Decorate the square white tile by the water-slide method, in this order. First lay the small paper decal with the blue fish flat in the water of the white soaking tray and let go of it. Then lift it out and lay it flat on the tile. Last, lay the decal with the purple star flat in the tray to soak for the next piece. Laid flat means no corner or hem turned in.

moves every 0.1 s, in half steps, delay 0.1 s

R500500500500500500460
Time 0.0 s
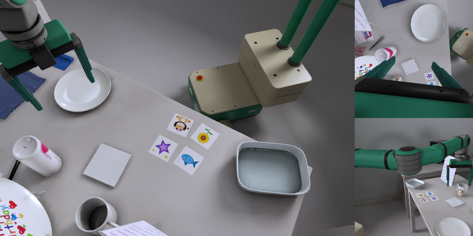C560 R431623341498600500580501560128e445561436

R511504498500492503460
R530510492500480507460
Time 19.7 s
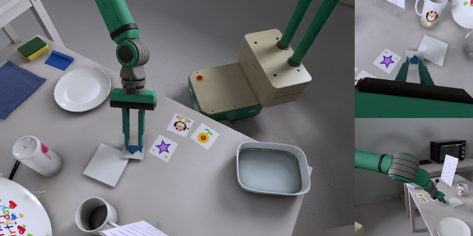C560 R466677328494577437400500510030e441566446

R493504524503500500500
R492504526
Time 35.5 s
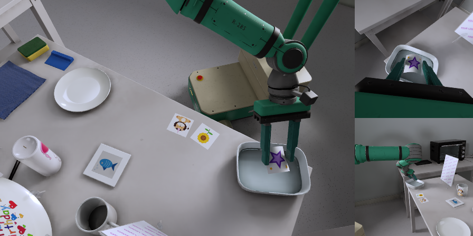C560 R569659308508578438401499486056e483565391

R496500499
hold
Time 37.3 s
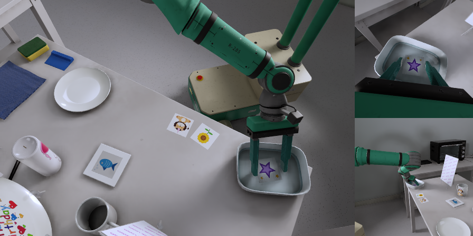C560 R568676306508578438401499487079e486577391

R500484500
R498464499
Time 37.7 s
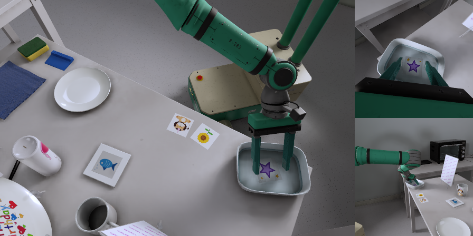C560 R568669306508578438401499487079e485572391

R495414538
R492414550e467434519
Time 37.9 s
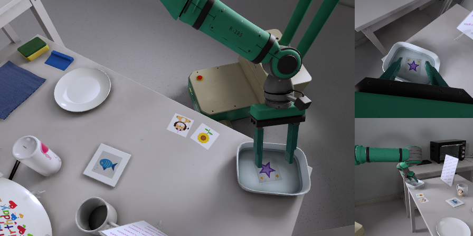C560 R567660310508578438401499487079e481566392

R493418556e469434520
R493422556e471438521
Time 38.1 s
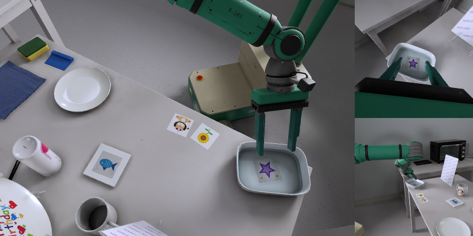C560 R567651316508578438401500487079e478559394

R494434547e476450520
R494450537e484460516
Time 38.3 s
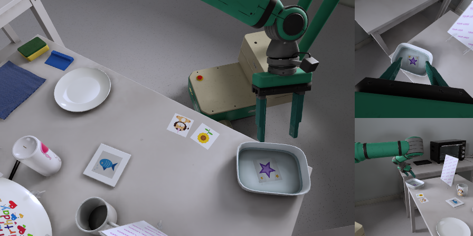C560 R566643322508578438401500487079e475553397

R497472522e490476510
Re498490503
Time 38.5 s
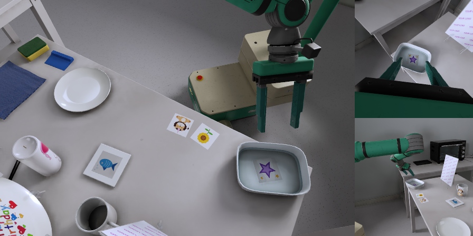C560 R565640324508578438401499487079e474551397

hold
hold
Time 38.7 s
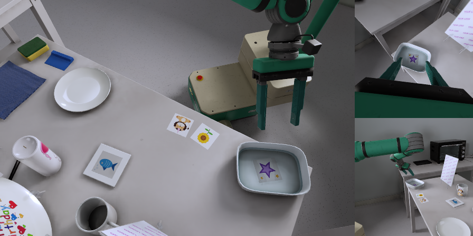C560 R566639325508578438401500487079e474550398

R500498500
hold
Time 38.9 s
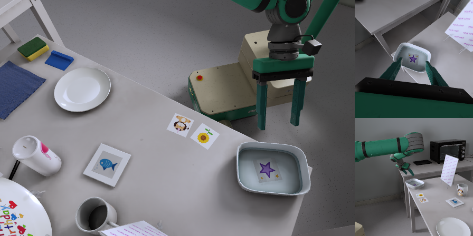C560 R566639325508578438401499487079e474550398

R500500500
hold
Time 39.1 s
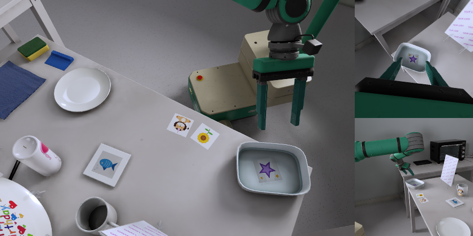C560 R566639325508578438401499487079e474550398

hold
hold
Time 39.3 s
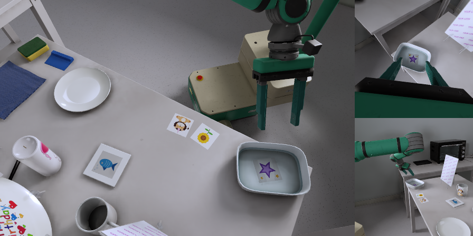C560 R566639325508578438401499487079e474550398

hold
hold
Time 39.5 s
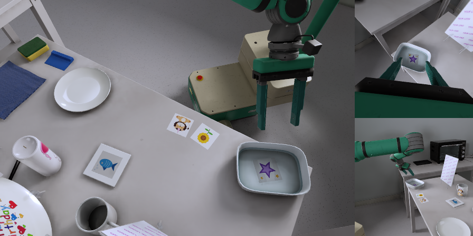C560 R566639325508578438401499487079e474550398

hold
hold
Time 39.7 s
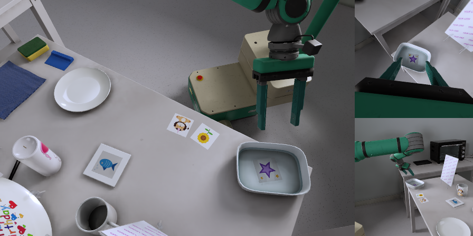C560 R566639325508578438401499487079e474550398

hold
hold
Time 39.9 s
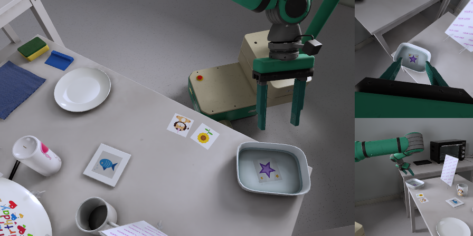C560 R566639325508578438401499487079e474550398

hold
hold
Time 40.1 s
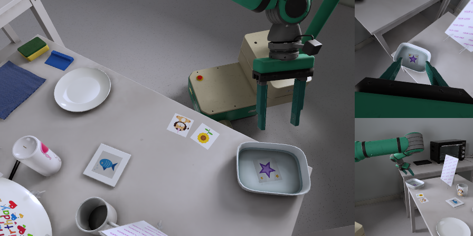C560 R566639325508578438401499487079e474550398

done
